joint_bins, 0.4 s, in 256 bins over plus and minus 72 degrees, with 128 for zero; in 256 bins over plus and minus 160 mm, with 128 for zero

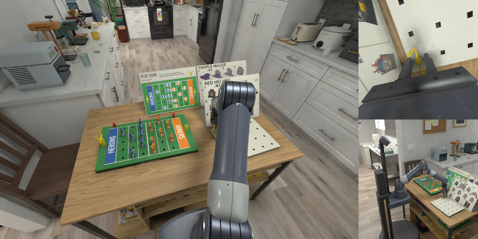R joints 24 58 66 -11 51 69, 575 -263 37, 2 -17 -98, -100 -7 -1, 34. Torso joints 476. Base. Head -14 44. Camera 22 132 726, 70 -18 -69, -25 -97 0

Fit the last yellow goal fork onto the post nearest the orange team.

128 128 128 128 128 128 0 128 128 128 128 128 128
